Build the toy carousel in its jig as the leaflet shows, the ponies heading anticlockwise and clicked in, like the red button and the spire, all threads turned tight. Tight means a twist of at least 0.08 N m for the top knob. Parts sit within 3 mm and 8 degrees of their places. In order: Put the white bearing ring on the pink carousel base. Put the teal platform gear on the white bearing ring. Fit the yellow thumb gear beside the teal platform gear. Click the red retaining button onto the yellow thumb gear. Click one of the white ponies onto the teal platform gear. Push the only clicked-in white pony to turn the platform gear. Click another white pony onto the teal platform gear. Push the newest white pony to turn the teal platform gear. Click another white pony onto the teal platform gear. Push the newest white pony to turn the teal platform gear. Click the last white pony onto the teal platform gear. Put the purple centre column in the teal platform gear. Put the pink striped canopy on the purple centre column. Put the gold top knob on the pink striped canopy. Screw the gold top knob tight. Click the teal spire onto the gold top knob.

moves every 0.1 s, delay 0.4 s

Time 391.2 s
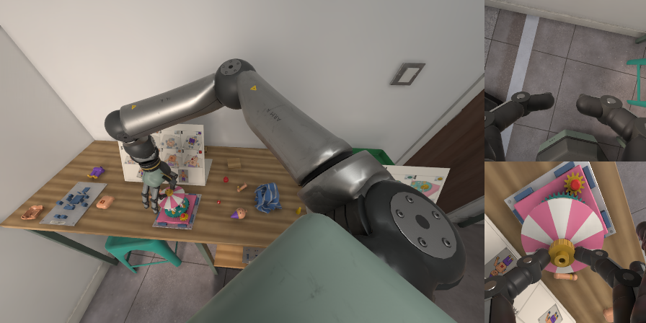C546 R426631332500600500438500422022t500476644i523577645m500515646r477578645e496535336 L348652176455589498495500600020t500520629i523397629m500482630r477397629e414567114 E462546

R503500501501552500500e499499499
R503500501500552500500
R503500501500547500500e500508502
R503500501500529499500
R502500500500510500500
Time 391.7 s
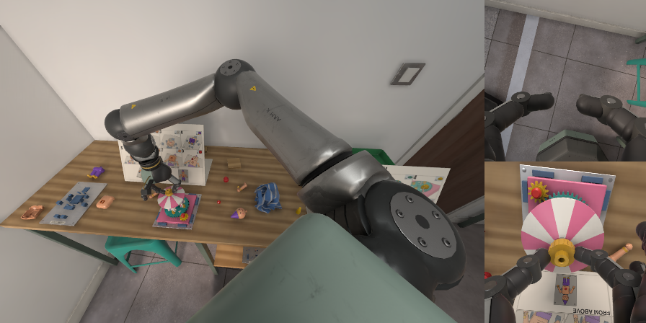C546 R426631333500600500400500509022t500476644i523577645m500515646r477578645e497535336 L348652176455589498495500600020t500520629i523397629m500482630r477397629e414566114 E462546

hold
R502500500500500500500
Rt500509498m500486495r500499500
R502500499t500503499m500495498r500499500
R503500498500496500500t500499500m500501500r500501500
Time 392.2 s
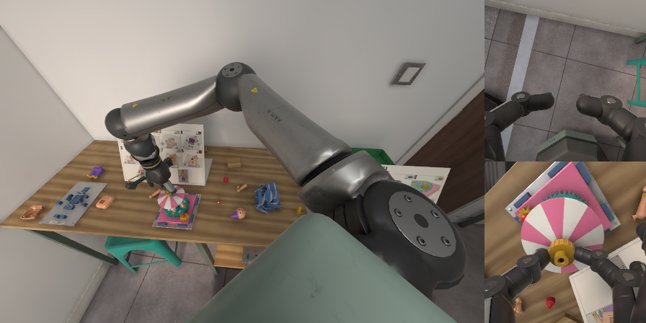C546 R427631334500600500420500560022t500476644i523577645m500515646r477578645e497537337 L348652176455589498495500600020t500520629i523397629m500482630r477397629e414566114 E462546

R503500498500478500500r500501500
R502500499500459500500t500499500
R501499498499450501500t500498500m500499500e496486494
R501499498499448501500t500496500i500502499m500501499r500501499
R502499499500450500500t500496500m500503499
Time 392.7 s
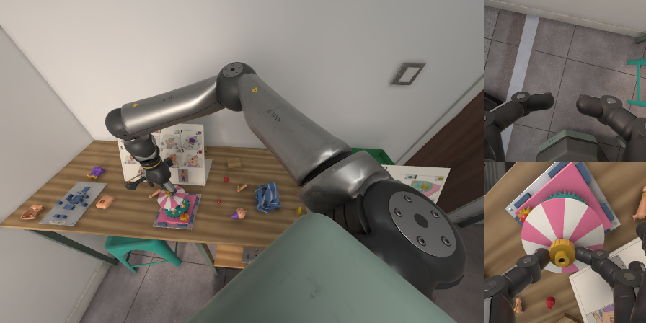C546 R427631333500600500416500555025t500475644i523577645m500518646r477579645e497536337 L348652176455589498495500600020t500520629i523397629m500482630r477397629e414566114 E462546

R502499499500449500500t500498500m500503499
R502498500500448501500e497486493
R502499500499449501500t500502500i500502499r500502499
R502499500499450500500i500509496m500502500r500508496
R501499500500449500500i500511494m500503500r500513493
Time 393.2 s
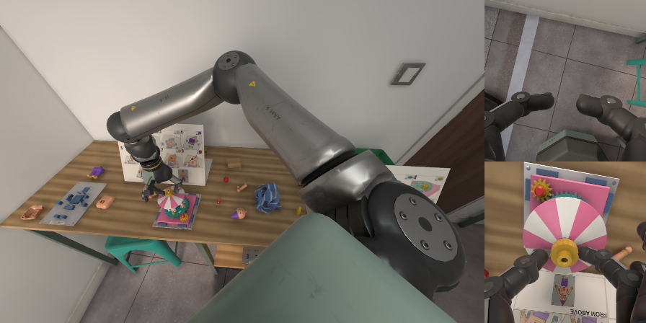C546 R427632333501600500406501465032t500472644i523579644m500521646r477579644e496530334 L348652176455589498495500600020t500520629i523397629m500482630r477397629e414566114 E462546

R501499500500448501500i500510494e497496496
R502499500500449501500t500500501i500511493m500502501r500510493e501501501
R502500500499449501500i500509494r500509493e500502501
R502499501500450501500i500508494r500509494e498500499
R501499501500449500500i500506495e498502499
